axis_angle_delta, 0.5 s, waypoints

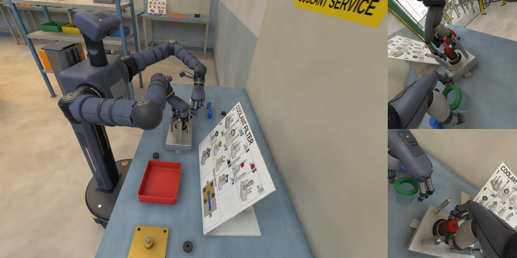R 429 -1 942, 0 0 -100, 100 -7 0, 33, tips 15 22 124, 24 70 125, 6 71 125, -10 40 64, -21 39 58. L 475 154 910, 0 0 -100, -6 100 0, 75, tips 15 -2 125, 24 -92 126, 6 -91 125, -10 -40 63, -21 -39 59. Base. Camera 571 -768 1497, -7 78 -62, 99 14 6

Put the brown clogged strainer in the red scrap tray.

right position: 0.0 0.0 3.2; gripper: 1.8; thumb: 0.1 1.6 -0.3; index: -0.1 -0.9 -0.2; middle: 0.0 -0.7 -0.2; ring: 0.0 0.0 -0.6; little: 0.1 0.0 -0.4
left position: -0.1 0.1 3.7; gripper: 5.8; thumb: 0.0 -1.0 0.0; index: 0.0 0.9 0.0; middle: 0.0 0.9 0.0; ring: 0.0 0.0 0.3; little: 0.0 0.0 0.1
base: 0.0 0.0 0.0
